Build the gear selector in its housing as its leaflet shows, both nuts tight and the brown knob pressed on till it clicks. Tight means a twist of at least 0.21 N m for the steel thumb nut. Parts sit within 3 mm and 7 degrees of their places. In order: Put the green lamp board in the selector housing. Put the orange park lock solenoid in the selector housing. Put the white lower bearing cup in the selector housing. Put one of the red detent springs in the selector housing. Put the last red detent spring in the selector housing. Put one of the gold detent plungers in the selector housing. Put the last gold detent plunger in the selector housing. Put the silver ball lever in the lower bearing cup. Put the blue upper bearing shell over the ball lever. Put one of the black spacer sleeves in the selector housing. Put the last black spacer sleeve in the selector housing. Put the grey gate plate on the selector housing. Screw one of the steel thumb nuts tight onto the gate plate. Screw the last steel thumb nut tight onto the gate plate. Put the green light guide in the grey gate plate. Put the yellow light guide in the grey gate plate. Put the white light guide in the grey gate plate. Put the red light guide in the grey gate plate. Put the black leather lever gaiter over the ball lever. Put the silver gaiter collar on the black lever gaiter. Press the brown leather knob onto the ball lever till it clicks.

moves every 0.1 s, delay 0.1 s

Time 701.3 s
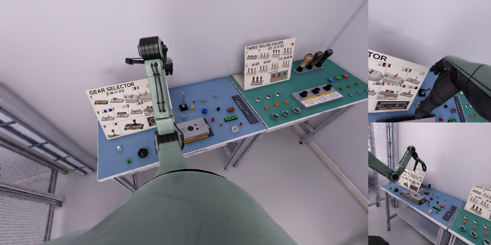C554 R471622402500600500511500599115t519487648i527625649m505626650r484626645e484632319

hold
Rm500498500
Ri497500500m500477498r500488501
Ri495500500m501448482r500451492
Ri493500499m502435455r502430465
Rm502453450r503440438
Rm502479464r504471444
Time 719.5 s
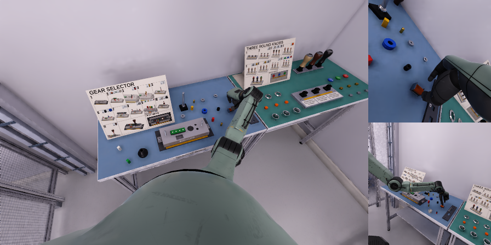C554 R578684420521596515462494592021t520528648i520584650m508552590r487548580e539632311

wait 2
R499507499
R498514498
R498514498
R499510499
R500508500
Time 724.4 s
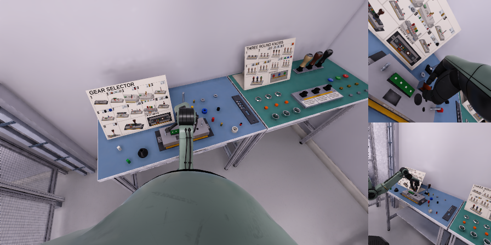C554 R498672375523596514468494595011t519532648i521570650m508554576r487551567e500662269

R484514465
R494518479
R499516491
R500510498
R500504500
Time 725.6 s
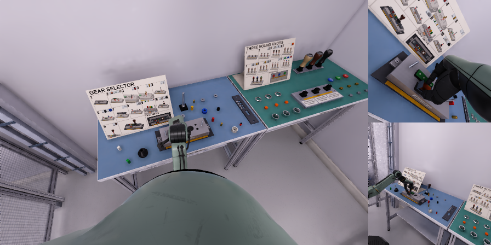C554 R492680362523597513470494595011t519532648i521570650m508554576r487551567e500665252

R500500500500501500500
R500502499501502500500
R501503498501503500500
R501504499
R500504500
R500505500
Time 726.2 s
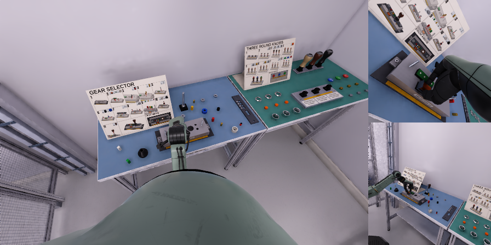C554 R493681362523596513473493596011t519532648i521570650m508554576r487551567e500665250

R500504500
hold
R500500500
hold
R501500501
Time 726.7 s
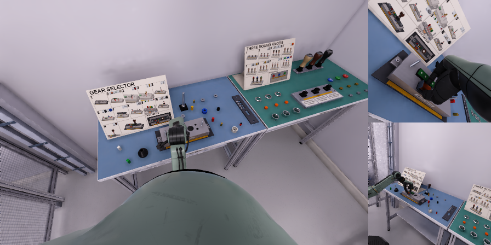C554 R492682362523596513473493596011t519533648i521570650m508554576r487551567e500665250

hold
hold
hold
R500500500
hold
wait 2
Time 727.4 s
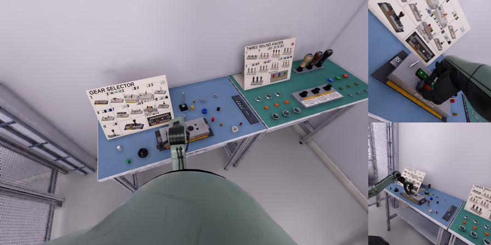C554 R493682362523596513473493596011t520533648i521570650m508554576r487551567e500665250

hold
hold
R500500499t503516496i502487496
R500501499
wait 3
R500501500
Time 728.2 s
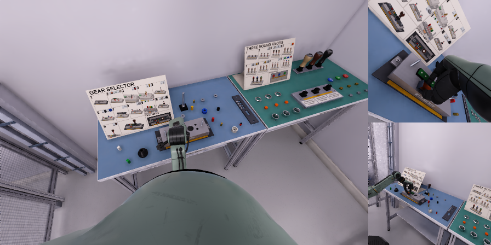C554 R492682362523596513473493596011t520533648i521570650m508554576r487551567e500665249

R500502500
hold
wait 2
R500499500t501508498i501493498
R500498500t501500500i500499500
R500497500t500499500i500501500
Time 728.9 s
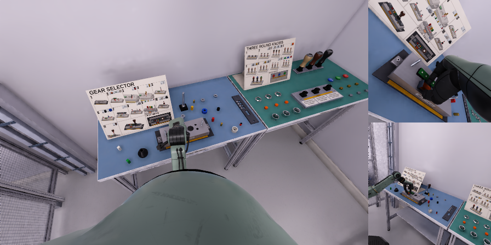C554 R493683361523596513473493596011t520532648i521571650m508554576r487551567e500665249

R500495500
R500494500t500499500i500501500
R499494501i500502500m500500501r500500501
R498495502t500496500i499509500m500501504r500498506
R498497503t499493500i498512500m500498508
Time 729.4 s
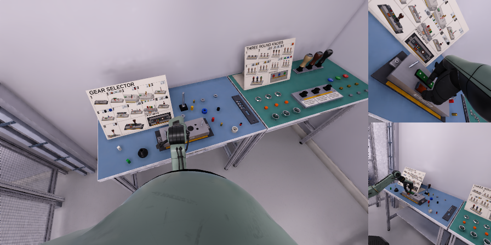C554 R492680362523596513473493596014t520530649i521573650m508554577r487551568e500665250

R497498504t499490500i498514500m500496507r500499506
R497500504t499489500i499512500m500498507r500499506
R498501504t500489500i500511499m499500506r500499506
R499502503t500489500i500511499
R499504501t500488500i500511500
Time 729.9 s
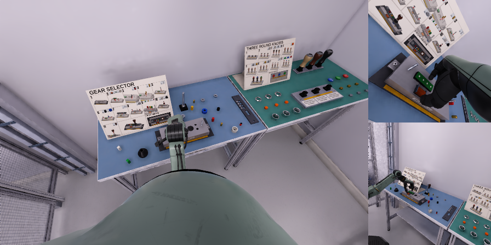C554 R491680364523596513473493596037t519516649i520592650m508552588r487548578e499665253

R500505500t500490500i500510500m500500501r500500501
Rt500495500
R500501500t500499500
Rt500502500
Rt500503500
R500501500
